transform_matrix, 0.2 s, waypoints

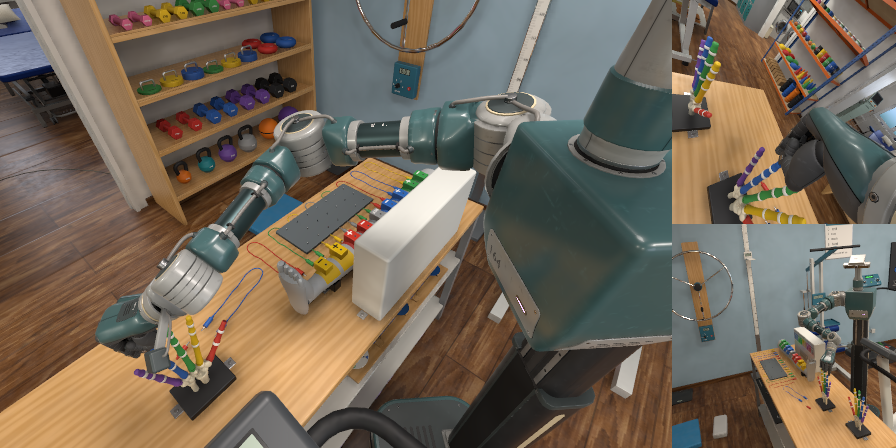R 671 -30 1018, 18 -5 -98, 98 3 18, 0, tips 21 44 80, 17 47 124, 6 44 75, -10 40 66, -22 39 60. Base. Camera 339 268 1577, -4 -73 -68, -100 6 -1
matrix: -0.023 0.983 0.184 0.671 0.998 0.033 -0.051 -0.030 -0.056 0.183 -0.982 1.018; gripper: 0.000; thumb: 0.021 0.044 0.080; index: 0.017 0.047 0.124; middle: 0.006 0.044 0.075; ring: -0.010 0.040 0.066; little: -0.022 0.039 0.060
base: 0.000 0.000 0.000

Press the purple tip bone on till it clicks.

matrix: -0.027 0.991 0.132 0.684 0.994 0.041 -0.103 -0.017 -0.108 0.128 -0.986 1.002; thumb: 0.021 0.045 0.081; index: 0.017 0.048 0.124; middle: 0.006 0.043 0.075
